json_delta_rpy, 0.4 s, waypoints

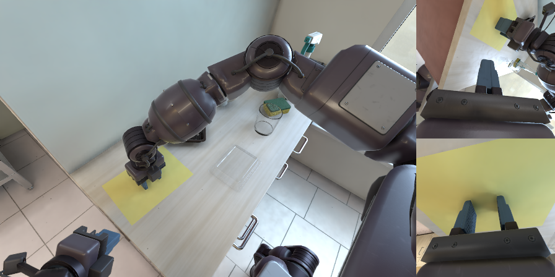R 663 106 870, 1 0 -100, 3 -100 0, 40. L 543 270 985, 36 -61 -71, 35 -61 71, 0. Camera 353 229 1441, 41 -50 -76, -71 -70 8

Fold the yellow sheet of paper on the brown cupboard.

{"right": {"position": {"x": 0.6, "y": -0.7, "z": -4.1}, "rotation": {"roll": 0.0, "pitch": -0.1, "yaw": 0.0}}, "left": {"position": {"x": 0.1, "y": 0.0, "z": -0.4}}}
